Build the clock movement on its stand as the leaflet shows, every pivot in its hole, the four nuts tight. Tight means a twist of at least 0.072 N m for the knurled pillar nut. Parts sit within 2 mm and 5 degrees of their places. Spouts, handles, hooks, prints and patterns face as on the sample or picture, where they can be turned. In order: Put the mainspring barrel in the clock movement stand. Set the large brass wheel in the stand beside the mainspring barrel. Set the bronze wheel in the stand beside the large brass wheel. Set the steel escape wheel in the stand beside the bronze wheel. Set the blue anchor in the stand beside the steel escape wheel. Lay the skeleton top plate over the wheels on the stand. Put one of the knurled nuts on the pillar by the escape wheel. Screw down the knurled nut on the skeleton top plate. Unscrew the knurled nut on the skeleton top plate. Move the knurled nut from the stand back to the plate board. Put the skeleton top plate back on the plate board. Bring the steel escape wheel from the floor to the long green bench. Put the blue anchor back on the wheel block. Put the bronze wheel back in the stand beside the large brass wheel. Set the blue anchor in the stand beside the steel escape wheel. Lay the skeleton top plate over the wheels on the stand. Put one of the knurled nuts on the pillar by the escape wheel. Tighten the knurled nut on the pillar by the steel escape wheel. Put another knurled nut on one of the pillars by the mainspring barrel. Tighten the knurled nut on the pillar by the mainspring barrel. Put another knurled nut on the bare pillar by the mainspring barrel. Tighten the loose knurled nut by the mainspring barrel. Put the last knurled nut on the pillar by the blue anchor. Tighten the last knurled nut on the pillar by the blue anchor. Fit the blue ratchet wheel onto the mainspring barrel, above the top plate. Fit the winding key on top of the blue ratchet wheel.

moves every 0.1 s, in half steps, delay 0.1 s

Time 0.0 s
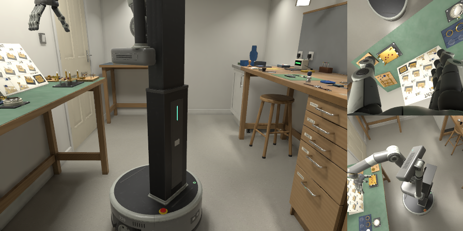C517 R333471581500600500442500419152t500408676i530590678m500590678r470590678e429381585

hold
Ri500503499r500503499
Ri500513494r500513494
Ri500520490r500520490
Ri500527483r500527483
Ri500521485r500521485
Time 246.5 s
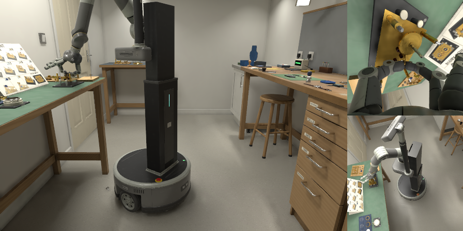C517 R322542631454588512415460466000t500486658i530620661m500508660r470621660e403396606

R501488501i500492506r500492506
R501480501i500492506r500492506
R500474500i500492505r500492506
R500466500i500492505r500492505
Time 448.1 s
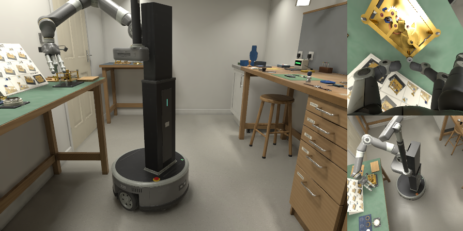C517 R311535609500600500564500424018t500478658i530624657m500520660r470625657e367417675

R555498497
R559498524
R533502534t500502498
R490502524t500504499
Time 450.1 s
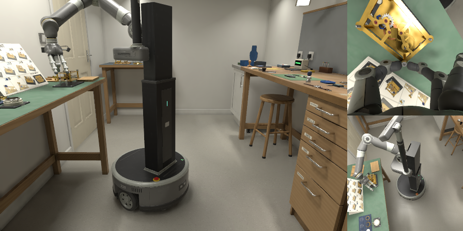C517 R316535610500600500564500423010t500479659i530624657m500513661r470625657e369414676

Rt500509495i500496504m500489493r500496503
Rt500514492i500493506m500482488r500493506
R500500500500506500500t500514492i500493506m500481487r500493506
R500500500500542500500t500515492i500492506m500480487r500492506
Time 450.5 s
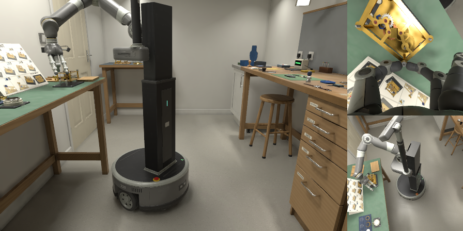C517 R316535611500600500563500422007t500481657i530619662m500512659r470619662e369414676

R500502500500580500500i500492506m500479487r500492506
R500502500499596499500i500492506r500492506
R501502499499598499500i500492505r500492505e504490485
R501502499500598500500i500493504r500492505
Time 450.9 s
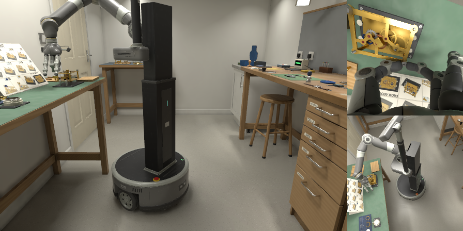C517 R315535611500600500501500400007t500481658i530609669m500512659r470609669e370411672

R501502499500592500500
R503502497500558500500i500494503r500493504
R503502497500520500500i500494503
Ri500494503
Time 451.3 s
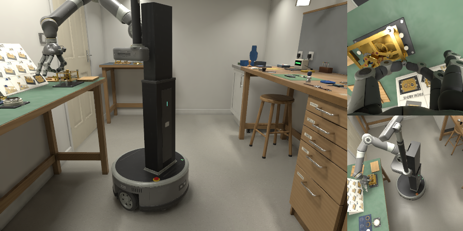C517 R315535611500600500458500409007t500482658i530601673m500512660r470601674e371409669

Ri500494503r500497501
R500500500500500500500
hold
Ri500498501r500497501
hold
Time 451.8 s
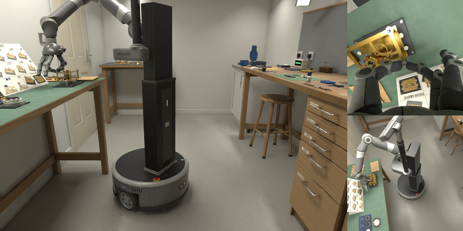C517 R315535611500600500458500409007t500482658i530595676m500512660r470596676e371409669

Rt500513493i500499500m500481488
Rt500505498m500492496r500501500
Rt500499500i500501500m500501500r500502499
Rt500498500m500502500
Rt500497500i500501500m500503500
Rt500495500m500504500
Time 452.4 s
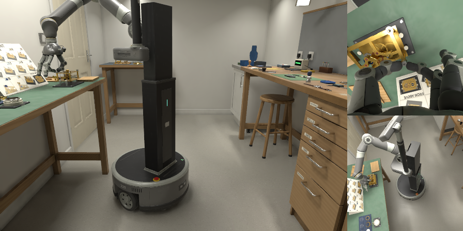C517 R315535611500600500458500409009t500480658i530596676m500513660r470597675e371409669

Rm500504500
Ri500502499m500504500r500502499
Rt500501500i500514492m500503500r500513493
Ri500521487r500517490
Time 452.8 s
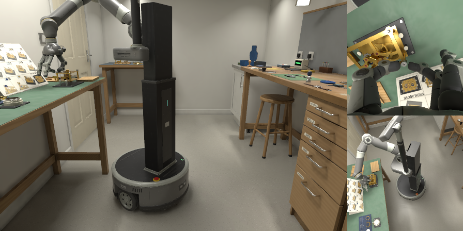C517 R315535611500600500458500409018t500476658i530597676m500518660r470599674e371409669

Ri500520487r500516490
Ri500514489r500514490
Ri500509493r500511492
Rr500507494
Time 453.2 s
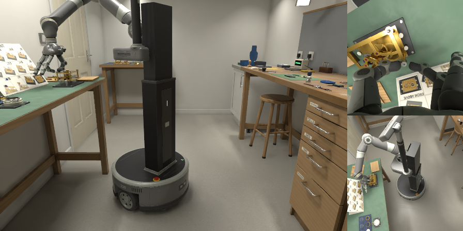C517 R315535611500600500458500409018t500478658i530620661m500519660r470619662e371409669

Ri500503497r500503497
Ri500501499m500501500r500502498
R501490499r500503497
R503478497
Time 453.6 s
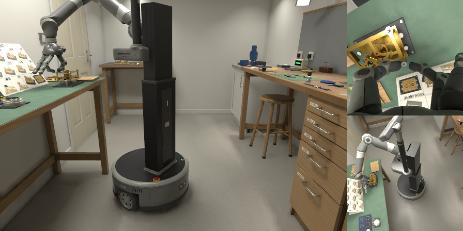C517 R315535611500600500458500409018t500478658i530624657m500519660r470621660e371409669

R498468510r500505496
R490464527500502500500
R478458552497506500500r500504496
R468454573497508500500r500501499
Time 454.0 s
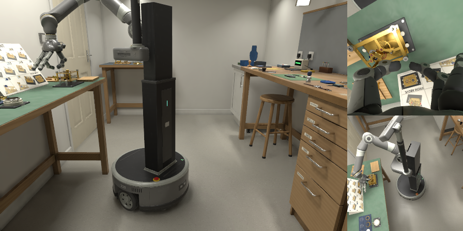C517 R314528615500600500457500410018t500478658i530624657m500520660r470624657e376405673

R460454588500508500500
R456458595500510500500
R455464600500512500500
R456468604500510500500e512506541
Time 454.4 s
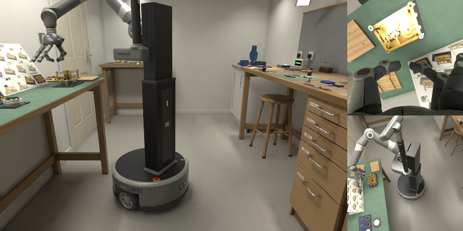C517 R304518634499600499450499413018t500478658i530624657m500520660r470625657e381403681

R454476605499510501500
R452486605499512501500
R452500605500512500500
R453512604500510500500
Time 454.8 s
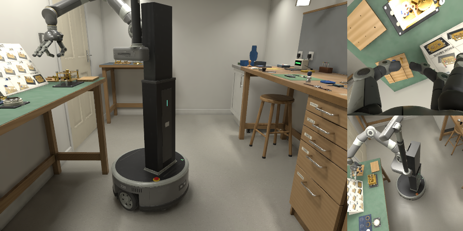C517 R294513658499600498443497418018t500478658i530624657m500520660r470625657e381407689

R457536600499510501500
R462556590500510503500
R469576569501508501500e474558531
R478590546501504501500
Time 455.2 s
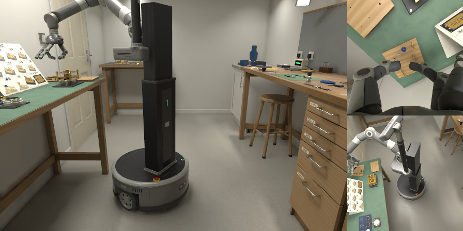C517 R285523679498600497437497422018t500478658i530624657m500520660r470625657e376418696

R487588527501502501500
R494570511
R499548501
R501532499
